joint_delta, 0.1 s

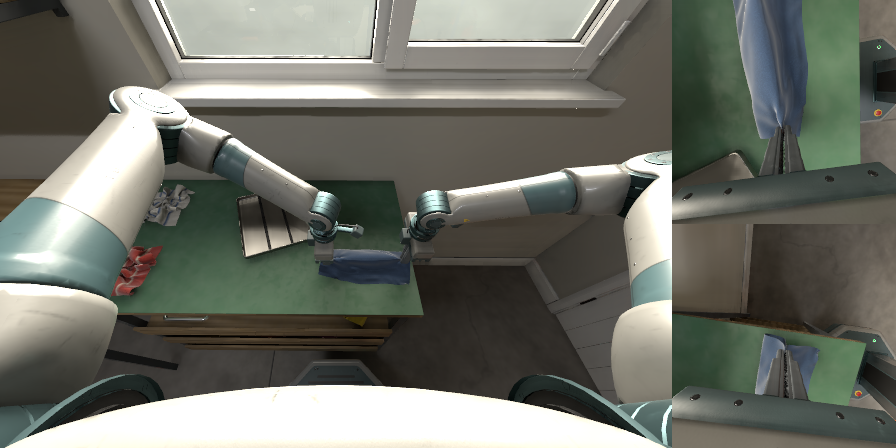R joints 85 45 -115 123 -115 68 -5, 485 -222 50, 8 0 -100, -100 1 -8, 3. L joints 93 14 -123 115 72 -61 16, 479 29 52, 7 0 -100, -100 1 -7, 4. Torso joints 771. Base. Head 0 52. Camera 131 -2 689, 61 0 -79, 0 -100 0

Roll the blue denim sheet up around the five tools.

R501503501505493500503497 L503500501504496496507497 B500500500 E501500
